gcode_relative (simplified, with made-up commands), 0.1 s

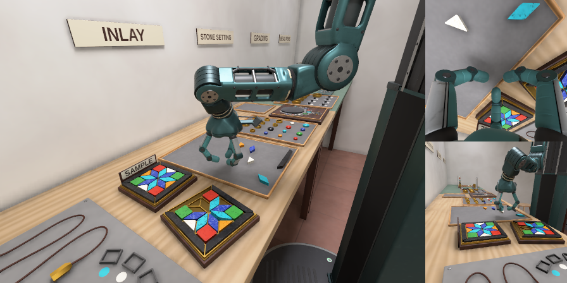R 346 29 50, 1 1 -100, 23 97 1, 29, tips 0 -23 136, 20 11 136, -20 12 137. Base. Camera 225 534 352, 27 -87 -41, -96 -27 -5

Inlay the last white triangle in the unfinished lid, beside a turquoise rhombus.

G91 G1 X-14.4 Y-21.1 Z0.1 A0.0 B0.5 C-4.5 S29.3
